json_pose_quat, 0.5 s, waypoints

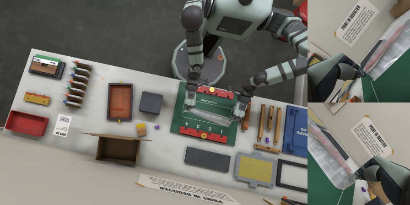R 587 -117 86, 49 5 -87, 87 8 49, 0, tips 5 40 104, 16 33 102, 5 40 55, -8 36 47. L 586 117 81, 49 -4 -87, -87 7 -49, 0, tips 13 -34 106, 14 -44 106, 6 -38 53, -8 -36 47. Base. Camera 756 -284 1097, -16 -3 -99, -22 97 1
{"right": {"position": [0.587, -0.117, 0.086], "rotation": [0.169, 0.650, 0.716, 0.189], "gripper": 0.000, "thumb": [0.005, 0.040, 0.104], "index": [0.016, 0.033, 0.102], "middle": [0.005, 0.040, 0.055], "ring": [-0.008, 0.036, 0.047]}, "left": {"position": [0.586, 0.117, 0.081], "rotation": [0.174, -0.655, 0.712, -0.187], "gripper": 0.000, "thumb": [0.013, -0.034, 0.106], "index": [0.014, -0.044, 0.106], "middle": [0.006, -0.038, 0.053], "ring": [-0.008, -0.036, 0.047]}, "base": [0.000, 0.000, 0.000]}

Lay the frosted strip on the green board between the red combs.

{"right": {"position": [0.563, -0.118, 0.061], "rotation": [0.169, 0.650, 0.716, 0.187], "thumb": [0.014, 0.052, 0.100], "index": [0.016, 0.027, 0.099], "middle": [0.005, 0.039, 0.054], "ring": [-0.009, 0.036, 0.047]}, "left": {"position": [0.563, 0.118, 0.055], "rotation": [0.173, -0.655, 0.712, -0.186], "gripper": 0.001, "thumb": [0.014, -0.051, 0.100], "index": [0.017, -0.028, 0.099]}}
